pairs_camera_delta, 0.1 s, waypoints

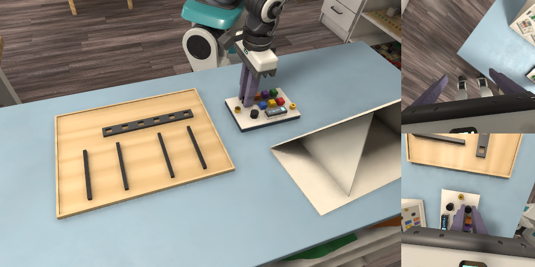R 121 -93 768, -2 65 76, -32 -72 61, 20. L 510 -469 840, -3 65 76, -41 68 -60, 128. Base. Camera 552, 3 -65 -76

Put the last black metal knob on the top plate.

R: position x=+0 y=-1 z=+0 rotation rx=+0.0 ry=+0.5 rz=+0.8 grip=+7 | L: position x=+0 y=+0 z=+0 | base forward=+0 left=+0 turn_left=+0.0
